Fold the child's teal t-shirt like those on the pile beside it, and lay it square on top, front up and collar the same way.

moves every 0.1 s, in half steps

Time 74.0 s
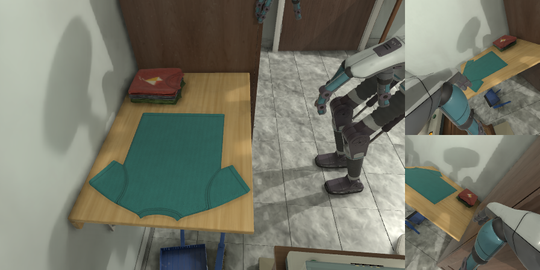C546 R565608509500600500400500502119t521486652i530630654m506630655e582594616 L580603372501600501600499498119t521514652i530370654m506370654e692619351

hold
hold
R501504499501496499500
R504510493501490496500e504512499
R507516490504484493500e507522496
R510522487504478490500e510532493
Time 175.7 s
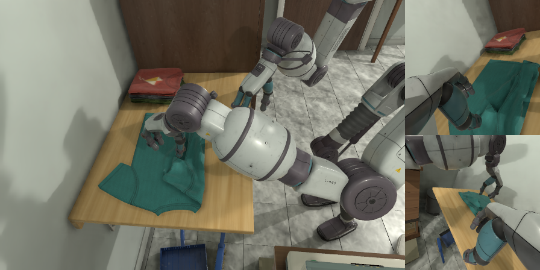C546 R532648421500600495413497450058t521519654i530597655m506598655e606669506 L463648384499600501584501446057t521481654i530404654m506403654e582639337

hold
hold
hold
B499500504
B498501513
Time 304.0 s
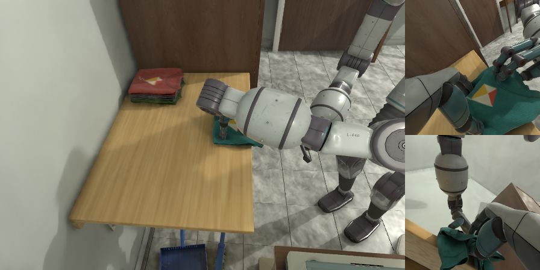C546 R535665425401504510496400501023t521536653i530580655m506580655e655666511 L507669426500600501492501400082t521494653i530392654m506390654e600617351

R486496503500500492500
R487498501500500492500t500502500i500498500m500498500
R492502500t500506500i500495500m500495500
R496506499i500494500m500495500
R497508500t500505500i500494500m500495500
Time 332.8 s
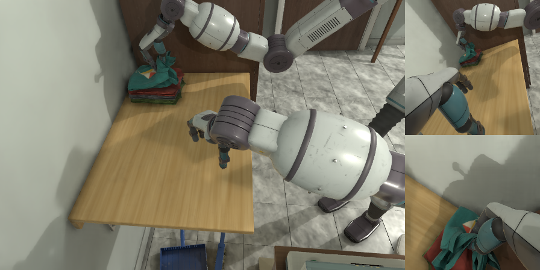C546 R444642489509600499401509510002t520543655i525565655m506566654e564639493 L496640373495600507554508416097t521501653i530384655m506384655e614598306

R501500499
hold
hold
hold
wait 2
R504500499
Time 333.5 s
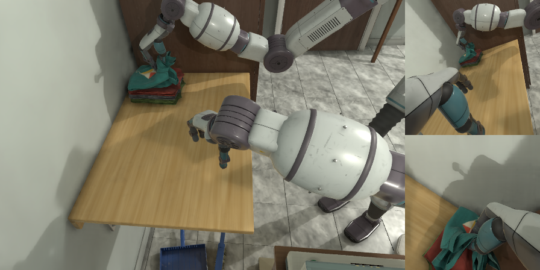C546 R444642489509600499401509510002t520543655i525565655m506566654e565639493 L496640373495600507554508416097t521501653i530384655m506384655e614598306

R510500499500500503500
R513500499500500506500
R516500499500500506500e517518494
R517500500501500504500
R518500499501500504500
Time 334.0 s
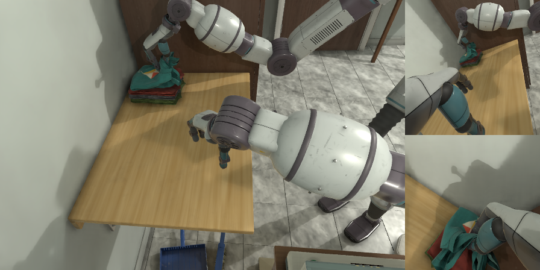C546 R447642489505600500401505510002t520543655i525565655m506566654e568642492 L496640373495600507554508416097t521501653i530384655m506384655e614598306

R518500499501500504500
R521502496500500506500
R523502497501500507500
R524500496501500507500
R524500499501500507500
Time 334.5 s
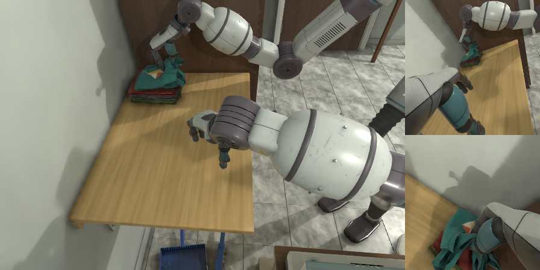C546 R452642488499600501401499510002t520543655i525565655m506566654e575647493 L496640373495600507554508416097t521501653i530384655m506384655e614598306

R525502497500500508500
R525504497500500508500
R527504496500500508500
R525506497501500510500
R525508497501500510500
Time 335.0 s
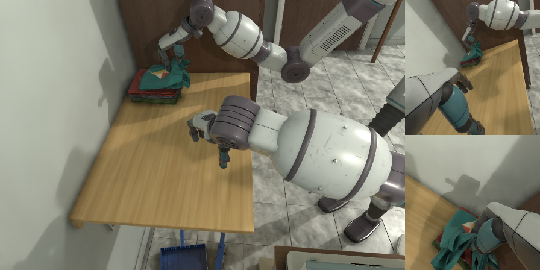C546 R459643488490599501401490510002t520543655i525565655m506566654e583653494 L496640373495600507554508416097t521501653i530384655m506384655e614598306

R524510496501500510500
R521510496501500510500
R520512497501500510500
R516514499501500510500
R513516499501500510500
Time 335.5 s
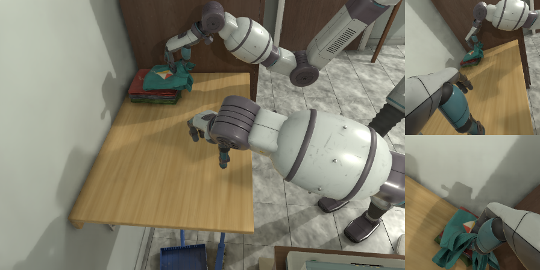C546 R463646487481598502402481510002t520543655i525565655m506566654e593659494 L496640373495600507554508416097t521501653i530384655m506384655e614598306

R511520497501500510500
R510518499501500510500
R508518500501500510500
R506516500501500510500
R506518500501500507500
